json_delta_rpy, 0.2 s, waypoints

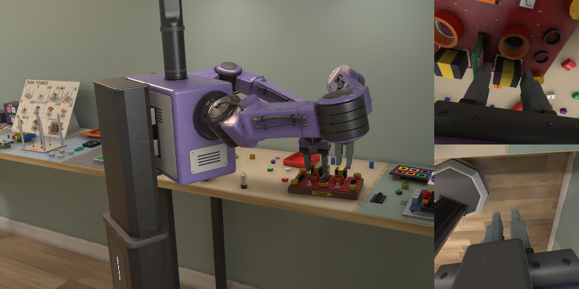R 391 -291 183, 0 0 -100, 59 -81 0, 16. L 535 -24 60, 25 17 -95, -58 81 -1, 45. Base. Camera -509 -1185 600, 48 83 -28, 86 -51 -5

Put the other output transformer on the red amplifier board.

{"right": {"position": {"x": -0.4, "y": 0.4, "z": 0.2}}, "left": {"position": {"x": -0.6, "y": 0.2, "z": -0.4}, "rotation": {"roll": 0.0, "pitch": 0.0, "yaw": 0.1}, "grip": 0.53}}
